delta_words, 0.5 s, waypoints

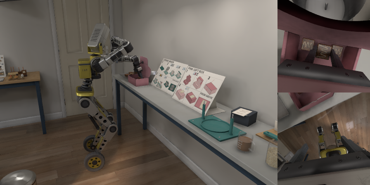R -230 376 2203, 0 100 0, 25 0 -97, 110. L 17 567 2290, 29 95 14, 41 0 -91, 44. Base. Camera 632, 0 31 95, 100 1 0

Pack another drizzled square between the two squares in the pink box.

L right 3 down 38 away 1 tipaway 0 open 15 B500500500
